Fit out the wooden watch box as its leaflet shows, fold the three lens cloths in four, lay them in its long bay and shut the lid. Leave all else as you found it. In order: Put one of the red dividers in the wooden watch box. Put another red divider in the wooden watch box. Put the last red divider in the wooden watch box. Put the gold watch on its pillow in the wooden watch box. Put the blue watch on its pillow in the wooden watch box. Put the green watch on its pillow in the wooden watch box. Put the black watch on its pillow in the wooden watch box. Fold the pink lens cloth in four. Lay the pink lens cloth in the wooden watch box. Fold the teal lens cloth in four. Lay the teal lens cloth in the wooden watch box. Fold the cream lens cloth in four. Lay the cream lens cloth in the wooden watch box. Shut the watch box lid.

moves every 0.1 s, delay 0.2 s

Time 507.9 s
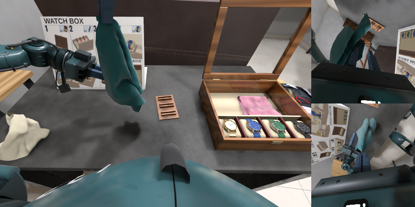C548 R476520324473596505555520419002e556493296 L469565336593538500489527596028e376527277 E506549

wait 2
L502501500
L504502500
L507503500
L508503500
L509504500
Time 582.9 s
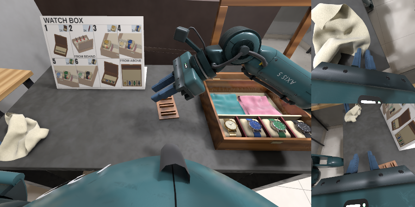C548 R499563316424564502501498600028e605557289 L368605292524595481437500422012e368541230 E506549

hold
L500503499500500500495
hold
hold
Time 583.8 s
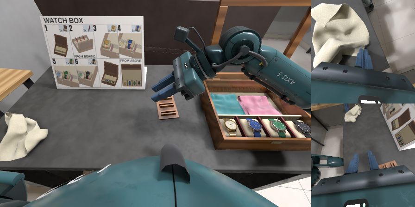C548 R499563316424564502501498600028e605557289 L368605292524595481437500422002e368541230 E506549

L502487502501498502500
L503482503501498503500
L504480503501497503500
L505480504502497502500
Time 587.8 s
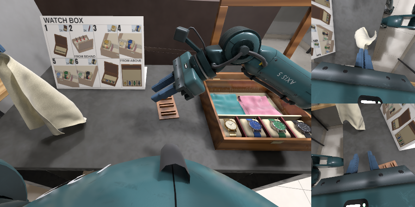C548 R499563316424564502501498600028e605557289 L424529310509600499492499400002e379494248 E506549

L522482503500496496500
L517486502500497497500
L513491502500498497500
L507495501500499498500
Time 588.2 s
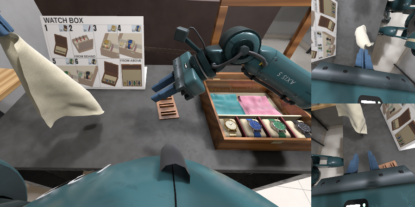C548 R499563316424564502501498600028e605557289 L434521311515599499499499400002e386486250 E506549

hold
hold
hold
hold
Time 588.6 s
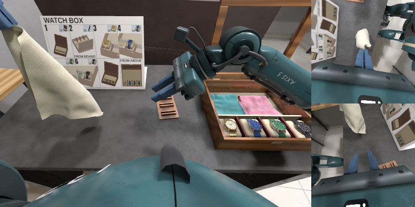C548 R499563316424564502501498600028e605557289 L437519312517598499500499400002e387484251 E506549

hold
hold
hold
hold
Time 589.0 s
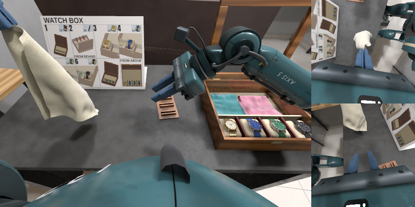C548 R499563316424564502501498600028e605557289 L437519312517598499500499400002e387484251 E506549

hold
hold
hold
hold
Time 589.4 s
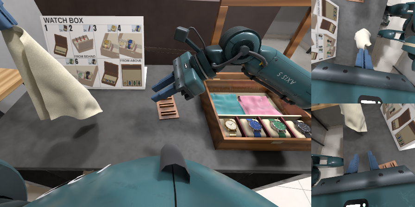C548 R499563316424564502501498600028e605557289 L437519312517598499500499400002e387484251 E506549

hold
hold
hold
hold
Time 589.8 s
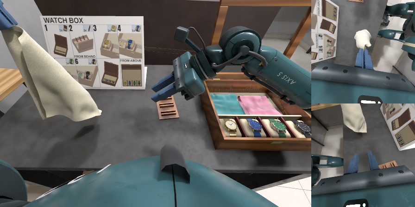C548 R499563316424564502501498600028e605557289 L437519312517598499500499400002e387484251 E506549

hold
hold
hold
hold
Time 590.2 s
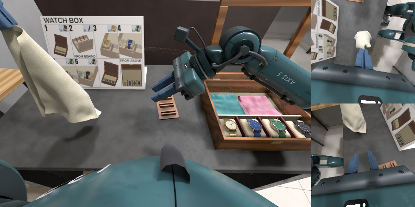C548 R499563316424564502501498600028e605557289 L437519312517598499500499400002e387484251 E506549

hold
hold
hold
hold
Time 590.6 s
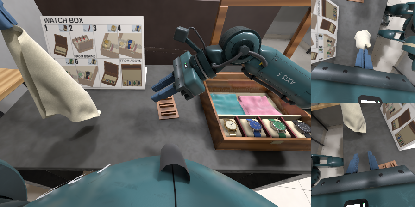C548 R499563316424564502501498600028e605557289 L437519312517598499500499400002e387484251 E506549

hold
hold
hold
hold
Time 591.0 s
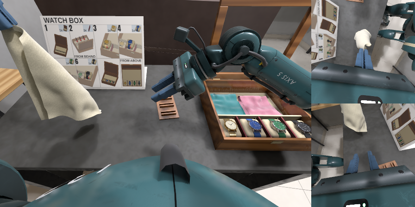C548 R499563316424564502501498600028e605557289 L437519312517598499500499400002e387484251 E506549

hold
hold
hold
hold
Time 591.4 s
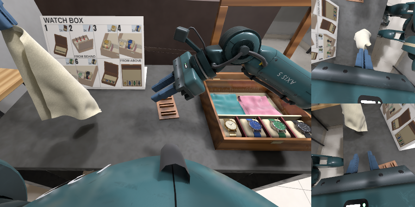C548 R499563316424564502501498600028e605557289 L437519312517598499500499400002e387484251 E506549

hold
hold
hold
hold
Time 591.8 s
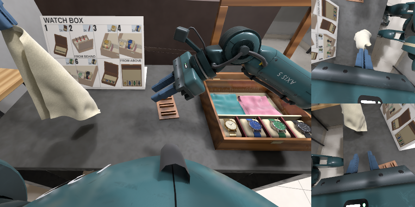C548 R499563316424564502501498600028e605557289 L437519312517598499500499400002e387484251 E506549

hold
hold
hold
hold
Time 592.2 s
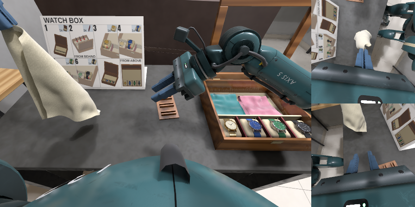C548 R499563316424564502501498600028e605557289 L437519312517598499500499400002e387484251 E506549

hold
hold
hold
hold
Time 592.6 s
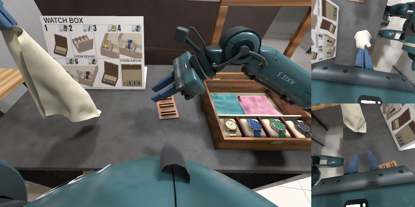C548 R499563316424564502501498600028e605557289 L437519312517598499500499400002e387484251 E506549

hold
R499500500 L500499500500496500500
R497499500 L501499500500492500500
R495498500500500501500 L501499499500488501500
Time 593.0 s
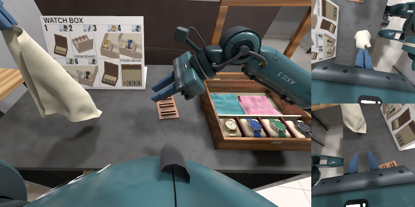C548 R499563316424564502501498600028e605557289 L437519312517598500501499400002e387484251 E506549

R494498500500501501500 L501498499499485501500
R494498500500501501500 L501498499499484500500
R494498501500501501500 L501498499500484500500
R494499501 L501499499500484501500
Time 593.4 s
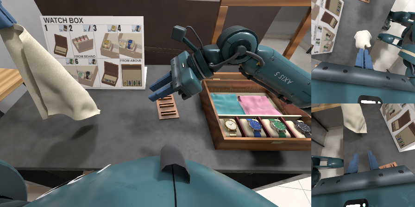C548 R497563316423564503502498600028e604557290 L437519312516599502520499402002e389482249 E506549

R494499500500500501500 L501498499500484501500
R494498500500500502500 L501498499500484500500
R494498500500501502500 L500498498500484500500e502498495
R494498501 L501498499500484501500e499501499
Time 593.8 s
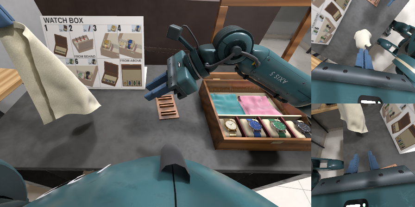C548 R494562316422563503502498600028e602557291 L438518311515599506542499409002e390480246 E506549

R494498501500501501500 L501499499500484501500
R494498501 L501499499499484500500e500500499
R494498500500500501500 L501498499499484500500e498502500
R493498500500500501500 L500499499500484500500
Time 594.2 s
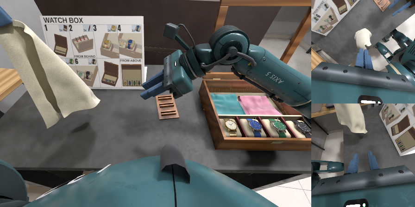C548 R492561316421561504504498600028e600558292 L438517310512599509563500422002e391479244 E506549

R494498500500501501500 L500499499500484500500
R494498500500501501500 L501498499500484499500e501498498
R494498500500500502500 L501499500500484499500e498502502
R494498500 L501500500499484499500
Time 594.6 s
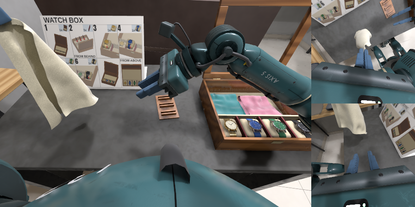C548 R489560316420560505504498600028e598558294 L438516310510599511579499439002e392479243 E506549

R494498500500501501500 L501499499499484499500e500500500
R494498500500501501500 L501498499500484499500e498502501
R494498500500501501500 L501500499500484499500
R494498501500501501500 L501499499500484499500e500500500
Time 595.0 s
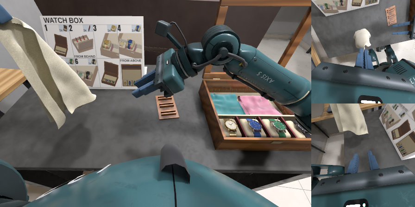C548 R486559316419558505505498600028e597558295 L439516310508599513592498460002e391479243 E506549

R494498500 L501498499500484500500e498501503
R493498500500500501500 L500499500499484499500
R494498501500500502500 L501500500499484499500
R495498501500501502500 L501499499500484499500e503498498
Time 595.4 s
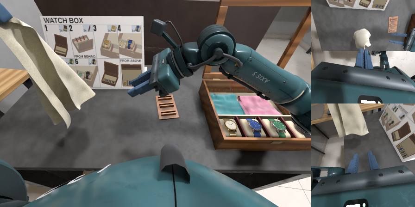C548 R484559317418557506506499600028e595558296 L439516310506599515598497483002e391479243 E506549

R494498500 L501499499500484499500e499501502
R493498500 L500499499499484499500
R494498501500501501500 L501499499499484499500e501499502
R495499501 L501499499500484499500e499502504
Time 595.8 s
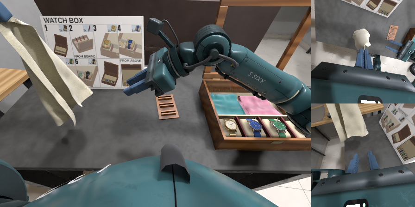C548 R481558317417556506507499600028e593558296 L439516309504599515600495507002e392479243 E506549

R494499500500500501500 L500499500499484499500
R493498500500500501500 L500499500499484499500e502499502
R494498500500501502500 L501499499499484499500e500501504
R494498500 L501500499500484499500
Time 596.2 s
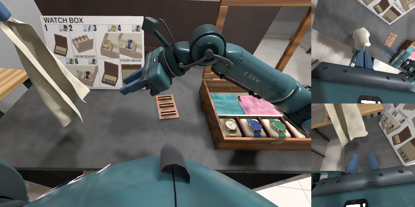C548 R479557317417555507507499600028e591558298 L439515309501599515595494531002e393478244 E506549

R494498500 L501499499500484499500
R494497500500500501500 L501499499499484499500e502497501
R494498500500501502500 L501499500499484499500e499501506
R494499501 L500499500499484499500
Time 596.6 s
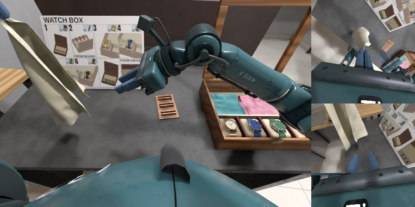C548 R476556317416553508508499600028e589558299 L440514309499599515585493552002e394477244 E506549

R494499500 L501499499499484499500e501499502
R494497501500500501500 L501499499500484499500e500500505
R494498501500501501500 L500500500500484500500
R494498500500501501500 L501499499499484500500e502499503
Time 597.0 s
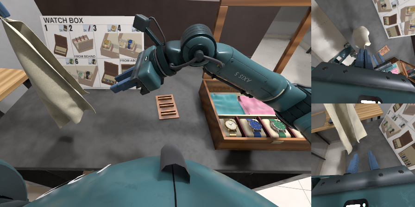C548 R473555317415552508509499600028e587559299 L440514308497599513570492571002e394477245 E506549

R494498499 L502498499499484499500e500501506
R494499501500501501500 L500499500499484499500
R494498501500501502500 L500500500499484500500
R494498500 L501499499500484500500e503497502
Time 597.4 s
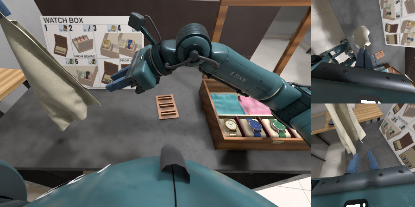C548 R471555317414551509510499599028e585558300 L441514308495599512551492586002e395477247 E506549

R494498500500500501500 L501499499500484500500e499501505
R494499500500500501500 L500499499499484499500
R495498500500501501500 L501499499499485499500e502499503
R497499500 L501499500500491500500
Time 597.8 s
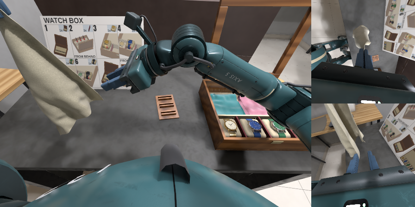C548 R468554317413549510511500599028e583559301 L441514308493599510529493595002e396475248 E506549

hold
L500500500500499500500
hold
hold
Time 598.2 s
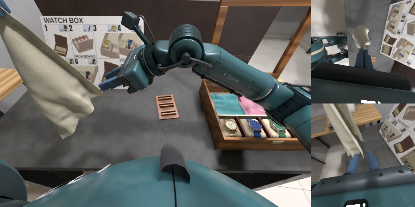C548 R467554317413548510512500599028e582559301 L441513308492599508518493598002e396475248 E506549

hold
R498499500500500501500 L500500500500495500500
R496498500 L501500499499490500500e501500503
R496498501 L501499499499490500500e499502506
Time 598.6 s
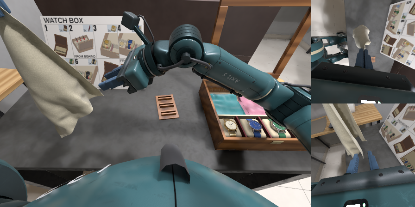C548 R467554317413548510512500599028e582559301 L441513308492599508517493598002e397475248 E506549

R497499501 L500499500500493500500
L500499500500496500500e498502503
L500500500500498500500e498502502
hold
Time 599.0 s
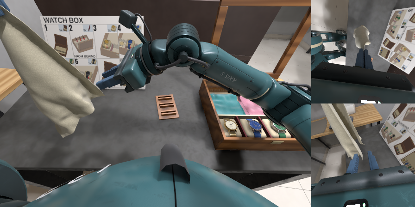C548 R465553318413548510512500599028e580559301 L441513307491599507504494600002e397475249 E506549

hold
hold
hold
hold
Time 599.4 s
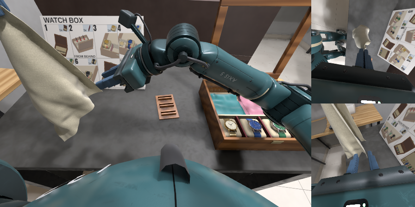C548 R465553318413548510512500599028e580559302 L441513308491599507503494600002e396475250 E506549

hold
hold
hold
hold
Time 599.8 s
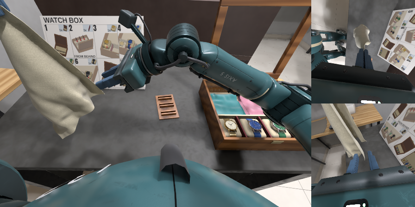C548 R465553318413548510512500599028e580559302 L441513308491599507503494600002e396475250 E506549

hold
hold
hold
hold
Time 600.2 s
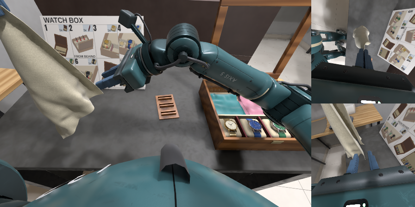C548 R465553318413548510512500599028e580559302 L441513308491599507503494600002e396475250 E506549

hold
hold
hold
hold
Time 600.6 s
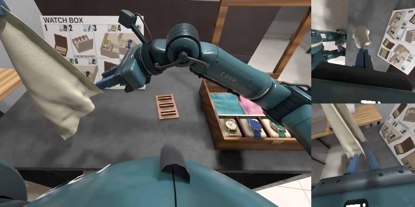C548 R465553318413548510512500599028e580559302 L441513308491599507503494600002e396475250 E506549

hold
hold
hold
hold
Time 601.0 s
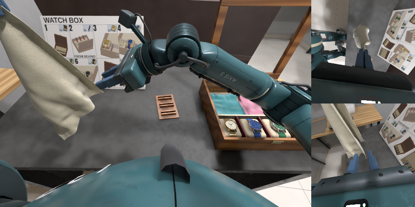C548 R465553318413548510512500599028e580559302 L441513308491599507503494600002e396475250 E506549

hold
hold
hold
hold
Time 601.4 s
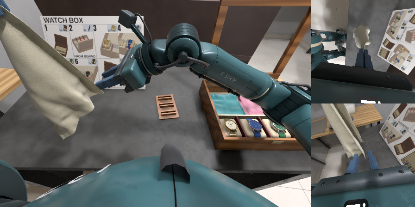C548 R465553318413548510512500599028e580559302 L441513308491599507503494600002e396475250 E506549

hold
hold
hold
hold
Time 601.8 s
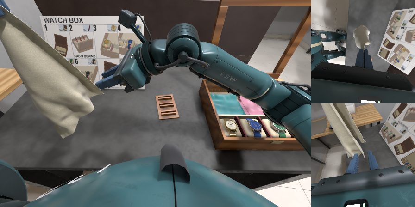C548 R465553318413548510512500599028e580559302 L441513308491599507503494600002e396475250 E506549

hold
hold
hold
hold
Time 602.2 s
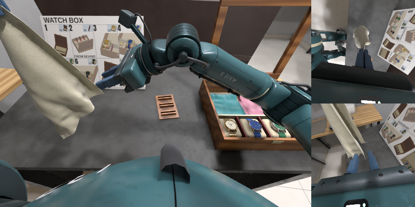C548 R465553318413548510512500599028e580559302 L441513308491599507503494600002e396475250 E506549

hold
hold
hold
hold
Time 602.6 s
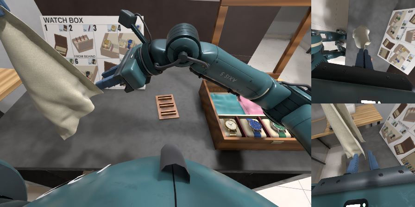C548 R465553318413548510512500599028e580559302 L441513308491599507503494600002e396475250 E506549

hold
hold
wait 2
R499500503500498500500
R498499506500494500500
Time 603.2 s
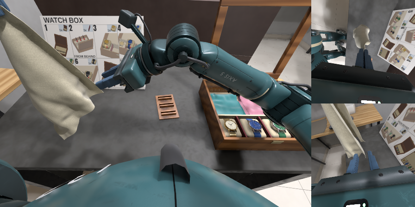C548 R465553318413548510512500599028e580559302 L441513308491599507503494600002e396475250 E506549

R497497509499491500500
R496497510499489500500
R496497511500488500500
R497497512500488500500
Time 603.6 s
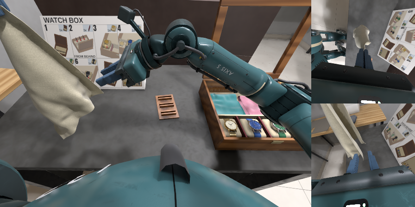C548 R464552320412548502502501600028e579558302 L441513308491599507503494600002e396475250 E506549

R497497512500488500500
R496497511500488500500
R495498509500489501500
R494499507500490501500
